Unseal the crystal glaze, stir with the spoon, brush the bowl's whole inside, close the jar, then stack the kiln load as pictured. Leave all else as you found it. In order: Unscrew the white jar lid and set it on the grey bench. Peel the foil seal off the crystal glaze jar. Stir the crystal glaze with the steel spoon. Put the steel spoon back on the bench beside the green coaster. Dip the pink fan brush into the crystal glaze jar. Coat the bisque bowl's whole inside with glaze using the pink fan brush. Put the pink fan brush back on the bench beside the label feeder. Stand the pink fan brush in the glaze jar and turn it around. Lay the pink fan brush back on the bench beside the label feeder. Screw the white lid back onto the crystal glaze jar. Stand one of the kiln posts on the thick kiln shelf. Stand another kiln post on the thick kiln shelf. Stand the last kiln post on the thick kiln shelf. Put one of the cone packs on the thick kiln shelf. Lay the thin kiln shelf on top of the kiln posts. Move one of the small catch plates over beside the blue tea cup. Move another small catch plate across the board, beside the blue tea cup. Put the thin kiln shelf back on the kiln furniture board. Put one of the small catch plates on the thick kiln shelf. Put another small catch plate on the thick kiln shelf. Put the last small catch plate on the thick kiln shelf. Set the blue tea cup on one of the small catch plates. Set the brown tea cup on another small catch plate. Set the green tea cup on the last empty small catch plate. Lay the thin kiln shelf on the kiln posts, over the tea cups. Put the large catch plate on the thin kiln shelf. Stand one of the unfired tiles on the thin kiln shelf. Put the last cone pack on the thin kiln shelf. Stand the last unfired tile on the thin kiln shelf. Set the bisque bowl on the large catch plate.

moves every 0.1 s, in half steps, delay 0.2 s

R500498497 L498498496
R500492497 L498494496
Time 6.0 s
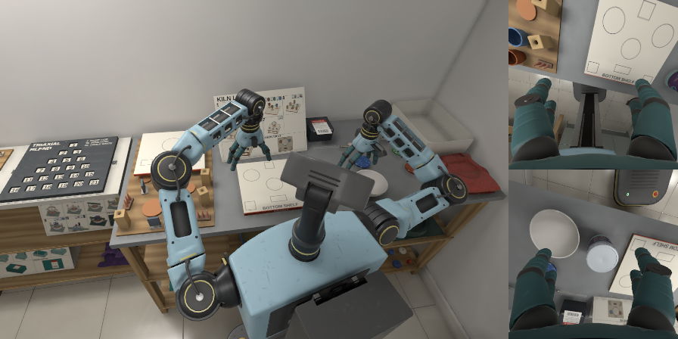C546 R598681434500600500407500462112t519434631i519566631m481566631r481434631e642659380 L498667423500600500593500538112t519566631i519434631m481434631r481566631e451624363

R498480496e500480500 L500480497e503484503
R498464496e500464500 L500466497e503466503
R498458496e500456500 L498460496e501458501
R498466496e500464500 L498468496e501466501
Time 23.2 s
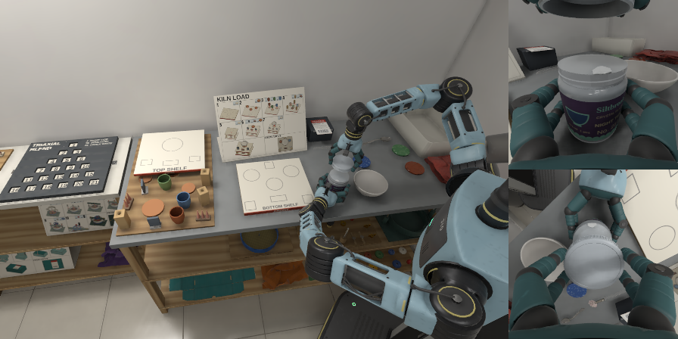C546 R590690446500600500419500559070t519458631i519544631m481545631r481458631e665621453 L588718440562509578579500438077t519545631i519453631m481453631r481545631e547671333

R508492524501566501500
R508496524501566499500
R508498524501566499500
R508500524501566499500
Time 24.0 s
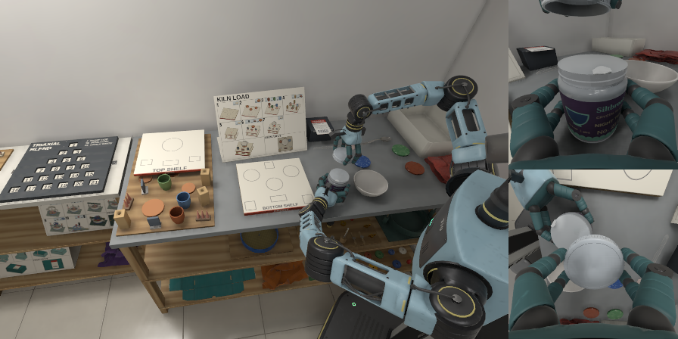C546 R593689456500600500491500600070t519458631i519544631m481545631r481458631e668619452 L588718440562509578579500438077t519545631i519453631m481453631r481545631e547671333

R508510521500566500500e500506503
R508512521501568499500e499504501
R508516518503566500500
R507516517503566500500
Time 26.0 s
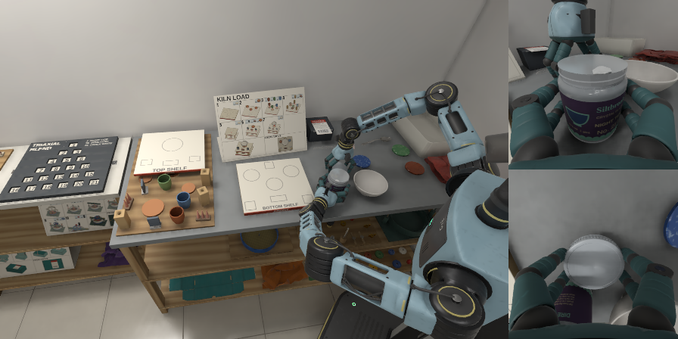C546 R596723466500600500599500516070t519458631i519544631m481545631r481458631e659627455 L588718440562509578579500438077t519545631i519453631m481453631r481545631e547671333

R501516499
hold
hold
hold
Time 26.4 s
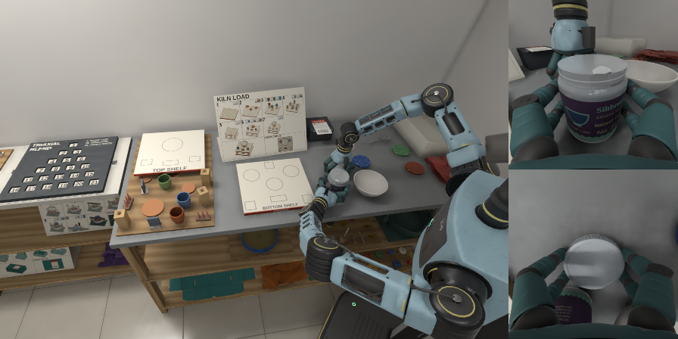C546 R596728467500600500599500516070t519458631i519544631m481545631r481458631e658628455 L588718440562509578579500438077t519545631i519453631m481453631r481545631e547671333

Rt500514499i500478498m500478498r500521498
Rt500499500i500499500m500499500r500499500
Rt500498500i500502500m500502500r500498500
Rt500496500i500504500m500504500r500496500
Rt500490500i500510500m500510500r500490500
Rt499487500i500513500m500513500r500487500
Rt499491500i500507500m500507500r500490500
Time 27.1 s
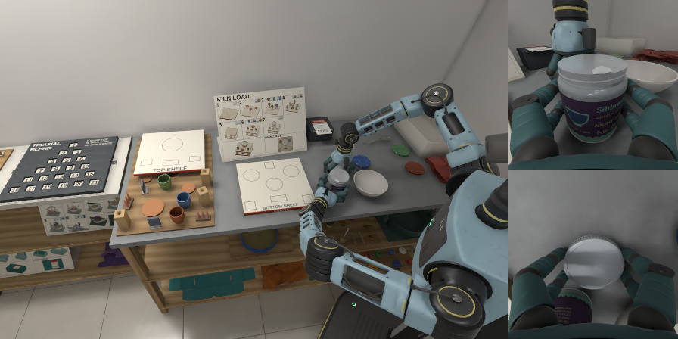C546 R596728467500600500599500516080t519453631i519549631m481549631r481454631e658628455 L588718440562509578579500438077t519545631i519453631m481453631r481545631e547671333

Rt499497500i500502500m500502500r500495500
Rm500498500r500499500
hold
R500494497r500501500
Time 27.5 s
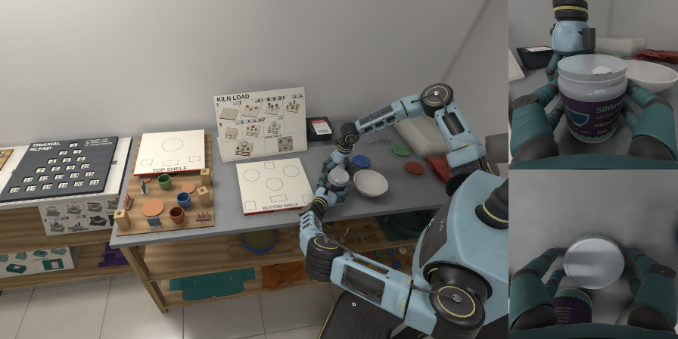C546 R596728467500600500599500516095t518444631i519555631m481555631r481444631e658628455 L588718440562509578579500438077t519545631i519453631m481453631r481545631e547671333

R500484497
R501468496
R503452497
R503454497
hold
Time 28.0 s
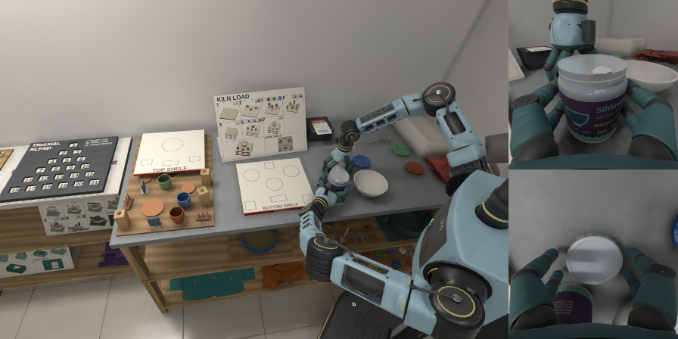C546 R596723466500600500599500516095t518444631i519555631m481555631r481445631e660626455 L588718440562509578578500438077t519545631i519453631m481453631r481545631e547671333

R500488497
R500496497
hold
hold
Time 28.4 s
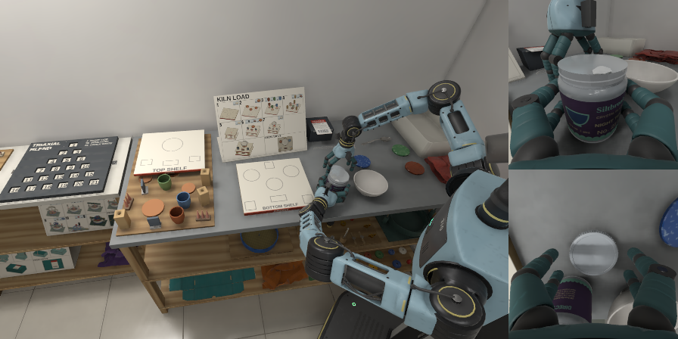C546 R596719466500600500599500516095t518444631i519555631m481555631r481445631e661625454 L588718440562509578578500438079t519547631i519451631m481451631r481547631e547671333

Lt500486500i500521499m500521499r500480499
Lt500501500i500501500m500501500r500501500
Lt500502500i500498500m500498500r500502500
Lt500504500i500496500m500496500r500504500
Lt500508500i500493500m500493500r500507500
Lt500508500i500492500m500492500r500508500
Lt500505500i500497500m500497500r500505500
Lt500501500r500502500
Li500502500
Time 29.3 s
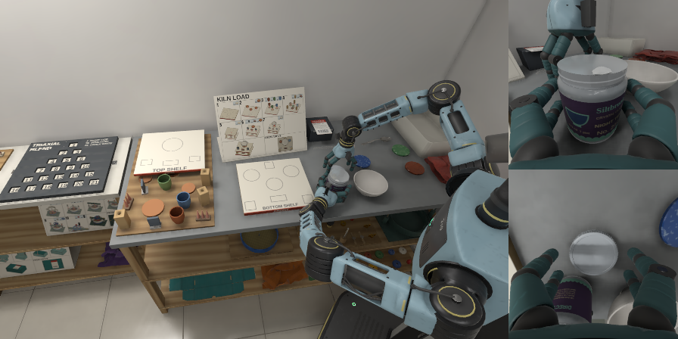C546 R596719467500600500599500516095t518444631i519555631m481555631r481445631e661625454 L588718440562509578578500438094t519555631i519444631m481445631r481554631e547671333

Lm500501500
L501498499e505488512
Le508474524
Le512464529
Le514462532
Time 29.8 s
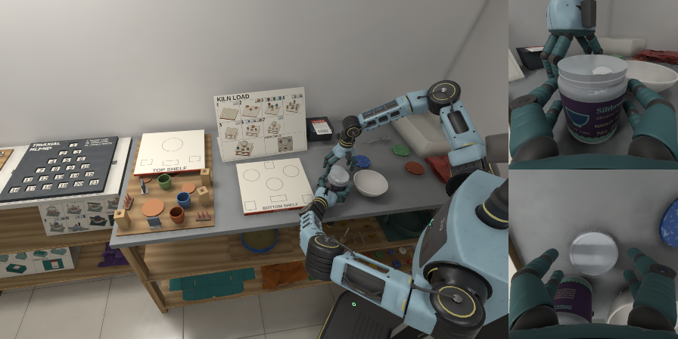C546 R596719466500600500599500516095t518444631i519555631m481555631r481445631e661625454 L588718440562509578578500438093t519555631i519446631m481446631r481555631e548669335

L501500496500496500500e513466528
L503500497500484500500e497486500
L504500496500472500500e480520471
L505498494500466500500
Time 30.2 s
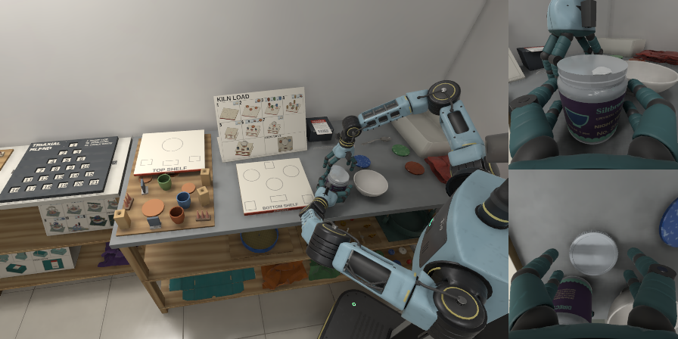C546 R596719467500600500599500516095t518444631i519555631m481555631r481445631e661625454 L588718440559509580580500441093t519555631i519446631m481446631r481555631e549663339

L504496493500464500500
L504496493500464500500
L505498494500464500500
L508498494501466501500
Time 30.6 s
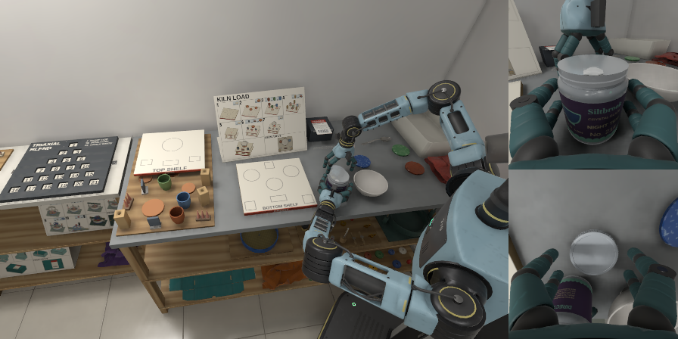C546 R596719466500600500599500516095t518444631i519555631m481555631r481445631e661625454 L588718440540509591592500460093t519555631i519446631m481446631r481555631e545672329

L507498495501466501500
L507498495501464501500
L504500496500462500500
L504500496500462500500
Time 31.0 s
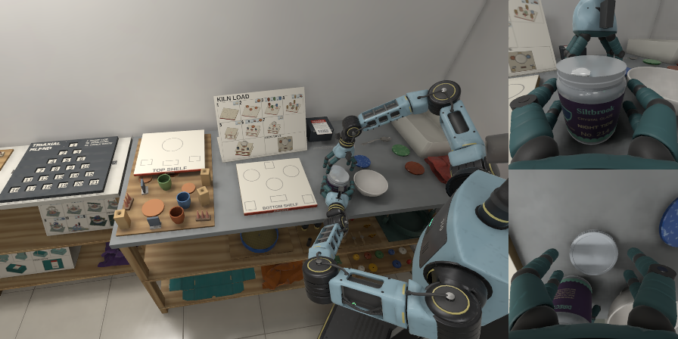C546 R596719466500600500599500516095t518444631i519555631m481555631r481445631e661625454 L589718440519508598598500481093t519555631i519446631m481446631r481555631e546682324

L504500496500466500500
L503500497500476500500
hold
hold
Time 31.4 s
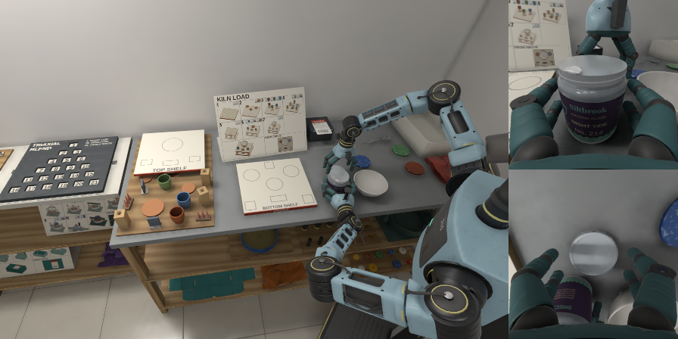C546 R596719467500600500599500516095t518444631i519555631m481555631r481445631e661625454 L589718440499509600600500501093t519555631i519446631m481446631r481555631e550685326

hold
Lt500494501i500505500m500505500r500496500
hold
Lt500494500i500505500m500505500r500496500
Lt500496500i500505500m500505500r500496500
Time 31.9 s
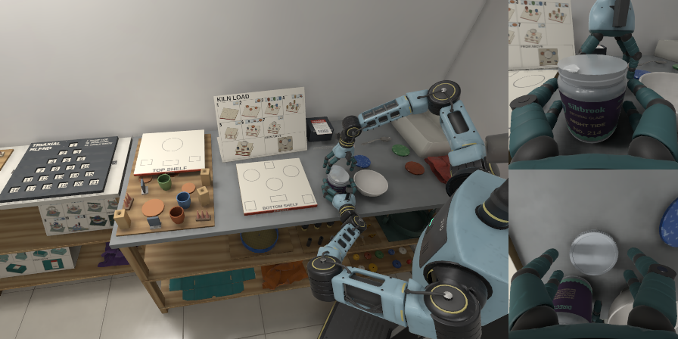C546 R596719466500600500599500516095t518444631i519555631m481555631r481445631e661625454 L589718440497509600600500503086t519551631i519449631m481449631r481552631e550685327

Lt500496500i500501500m500505500r500496500
Lt500499500m500499500r500496500
Lt500501500i500499500m500499500r500496500
Lr500495500
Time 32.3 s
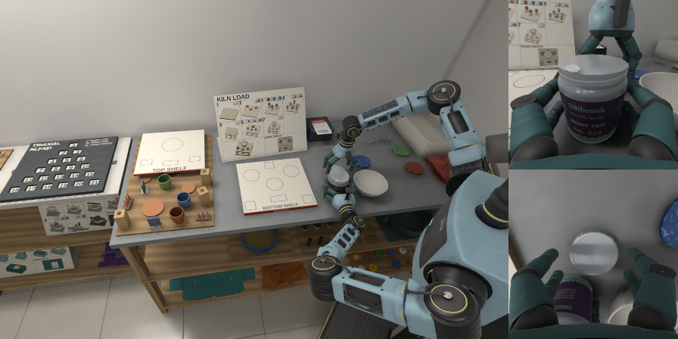C546 R596719467500600500599500516095t518444631i519555631m481555631r481445631e661625454 L589718440497509600600500503083t519548631i519449631m481449631r481548631e550685327

Lt500499500i500501500m500501500r500499500
Lt500489500i500517501m500517501r500485500
Lt500479499i500533498m500532498r500470497
Lt500473497i500542494m500542494r500460493
hold
Lt500475497
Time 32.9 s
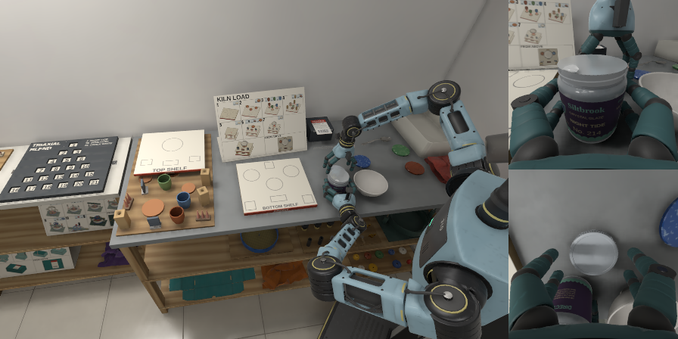C546 R596719467500600500599500516095t518444631i519555631m481555631r481445631e661625454 L589718440497509600600500503077t519545631i519452631m481452631r481545631e550685327

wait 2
R500454497t500508501i500493500m500493500r500507500
R500412494501498499500t500513501i500488500m500488500r500511500
R493394481505480497500t500512500i500488500m500488500r500511500
R485404465508460494500t500511500i500489500m500488500r500511500
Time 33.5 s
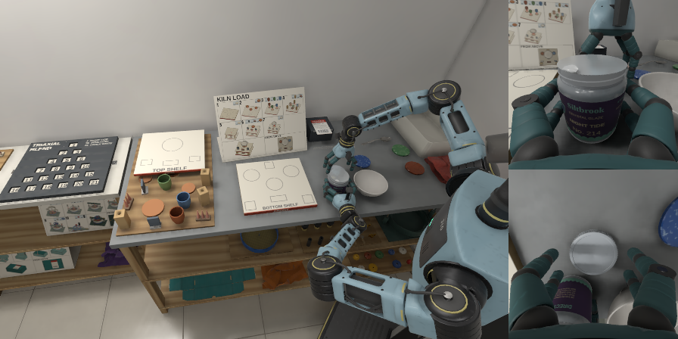C546 R596715467500600500599500516088t518448631i519553631m481552631r481448631e663622454 L589718440497509600600500503077t519545631i519452631m481452631r481545631e550685327

R474424448512442492500t500511500i500488500m500488500r500511500
R470440435514434494500t500512500i500488500m500488500r500511500e478470483
R466458424515432495500t500512500i500488500m500488500r500511500e474476484
R466468418514432496500t500512500i500488500m500488500r500512500e473490492
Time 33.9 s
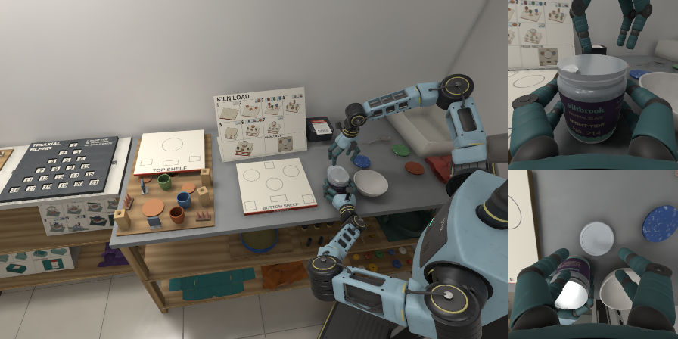C546 R593699460502600507591495540060t518463631i519539631m481538631r481461631e663615450 L589718440497509600600500503077t519545631i519452631m481452631r481545631e550685327

R463480416515432498500t500512500i500488500m500488500r500512500e468494493
R463490416516434501500t500511500i500487500m500487500r500513500e466502496
R464504414514436502500t500506500i500494500m500494500r500511500e462506498
R466512418513442504500t500504500i500494500m500494500r500506500e459504495
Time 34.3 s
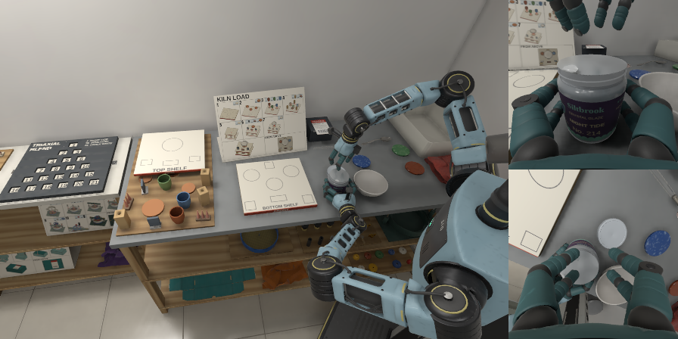C546 R586694446499598517566487574032t518477631i519525631m481525631r481474632e657613448 L589718440497509600600500503077t519545631i519452631m481452631r481545631e550685327

R477512442507462504500t500503499i500497499m500497499r500503499
R488506471503482503500t500506498i500491497m500491497r500507497
Rt500500499i500498500m500499500r500502500
Rt500499500
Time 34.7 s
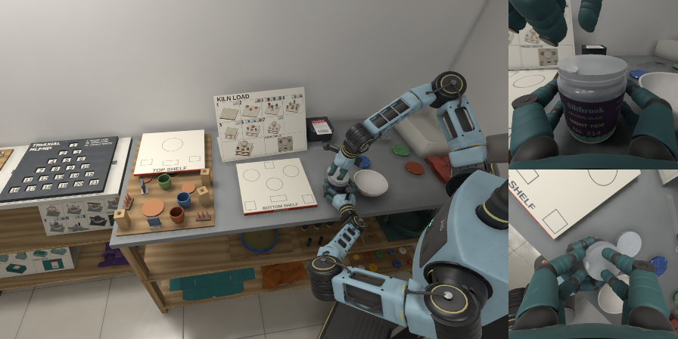C546 R581695434491597523540482590017t518484631i519517631m481517631r481483631e652614447 L589718440497509600600500503077t519545631i519452631m481452631r481545631e550685327

Rr500498501
Rt500499501
hold
R500508497500504500500
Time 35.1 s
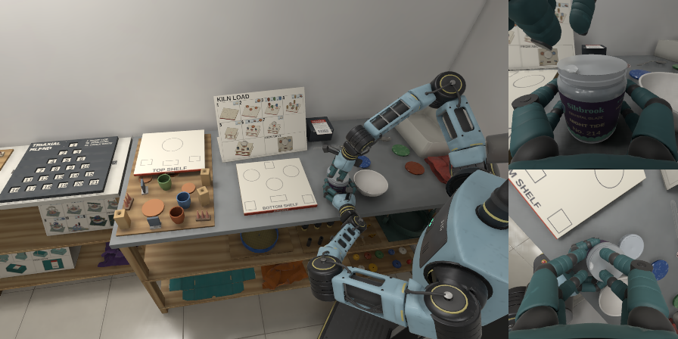C546 R581696434491597523540482590017t518483631i519517631m481517631r481483631e652614447 L589718440497509600600500503077t519545631i519452631m481452631r481545631e550685327

R497526500500510500500
R497536500500512500500
R499536499
R501524499
R501512499
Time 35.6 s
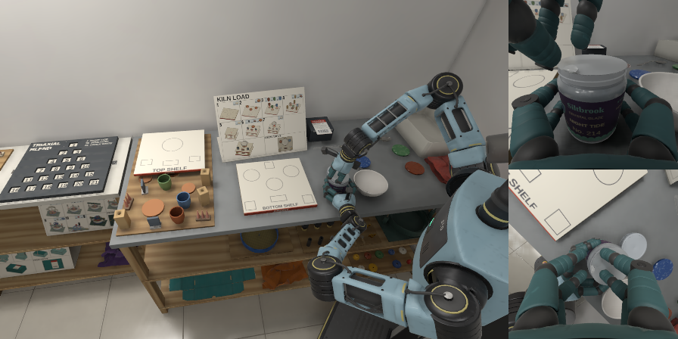C546 R580700434492597523544483588018t518483631i519517631m481517631r481483631e649615447 L589718440497509600600500503077t519545631i519452631m481452631r481545631e550685327

R500502497
hold
hold
Rt500505500i500495500m500495500r500505500
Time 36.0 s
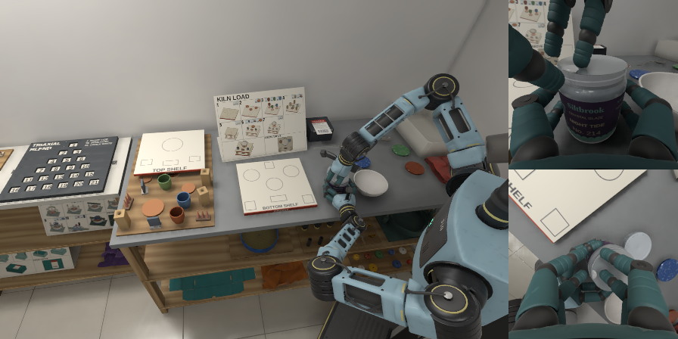C546 R580703434492597523545483588018t518483631i519517631m481517631r481483631e648615447 L589718440497509600600500503077t519545631i519452631m481452631r481545631e550685327

hold
Rt500505500i500495500m500494500r500505500
Rt500506500i500495500m500494500r500505500
Rt500505500i500495500m500493499r500505500
Rt500506500i500495500m500493499r500505500
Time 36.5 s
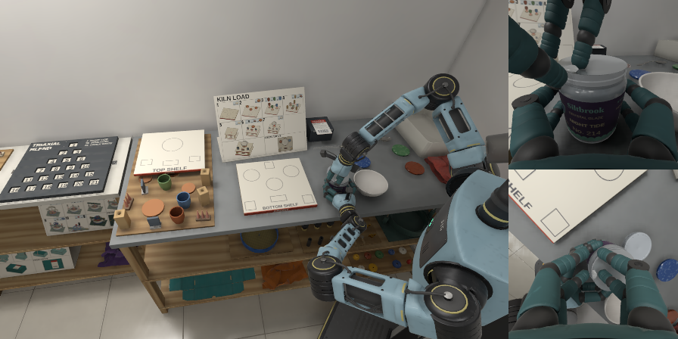C546 R580703434492597523545483588007t518489631i519512631m481514632r481488631e648615447 L589718440497509600600500503077t519545631i519452631m481452631r481545631e550685327

Rt500506500i500495500m500492499r500505500
Rt500506500i500495500m500495499r500505500
R500498497t500506500i500494500m500497499r500506500
R501496499t500505499i500493499m500497498r500506499
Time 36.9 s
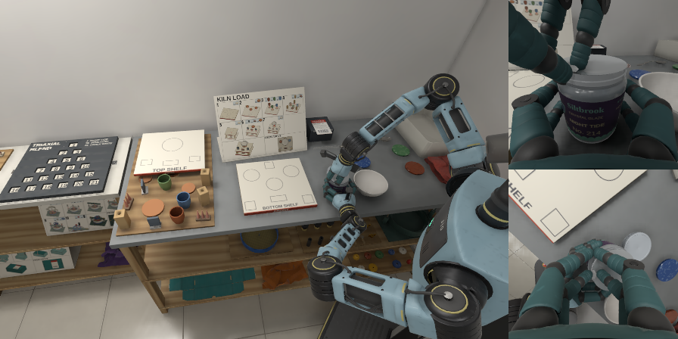C546 R580702434492597523545482588000t518494632i519508632m481512633r481492631e648615447 L589718440497509600600500503077t519545631i519452631m481452631r481545631e550685327

R501492501t500505498i500494497m500492497r500505498
R504490504t500508496i500488494m500486495r500510495
R505488507t500509496i500487494m500487496r500511495
R506486508t500509496i500486494m500488496r500512495
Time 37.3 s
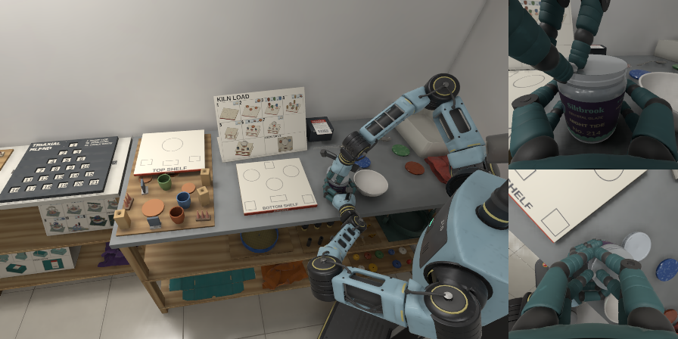C546 R580702435492597523545483588000t518496633i519508633m481509631r481493632e649615447 L589718440497509600600500503077t519545631i519452631m481452631r481545631e550685327

R506488508t500510495i500485493m500487495r500513494
Rt500511495i500484493m500486494r500515493
Rt500511494i500482491m500485493r500516492
hold
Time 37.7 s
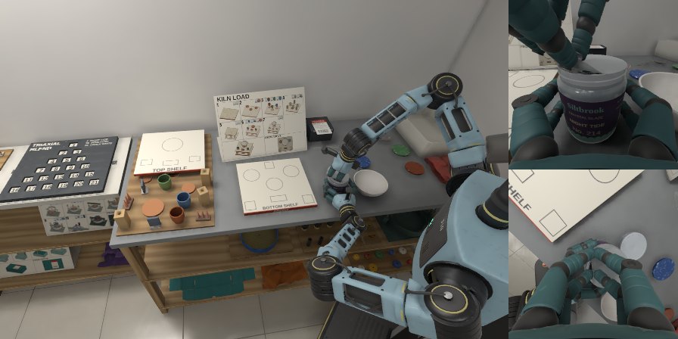C546 R581700436492597523545483588000t518497632i519508633m481508632r481493632e651615448 L589718440497509600600500503077t519545631i519452631m481452631r481545631e550685327

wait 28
R501496499
R504490504
R509482511
R511476518
